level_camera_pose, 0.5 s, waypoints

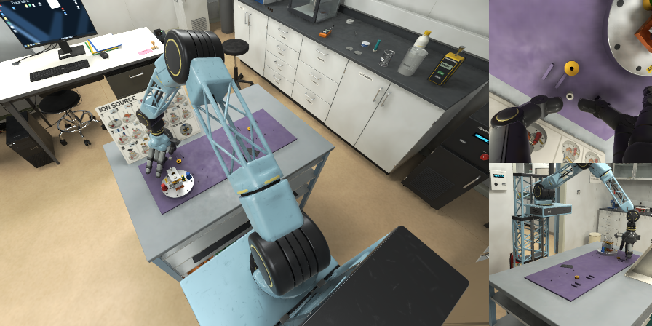R -388 882 713, 0 100 0, -38 0 -93, 23, tips 0 -24 158, 30 125 157, 0 22 160, -30 123 158. Base. Camera 913, 0 80 61, 100 0 0
R403720428500600500462500407023t500500500i500500500m500500500r500500500 B500500500

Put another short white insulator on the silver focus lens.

R403726428500600500462500407023t500501500r500502498
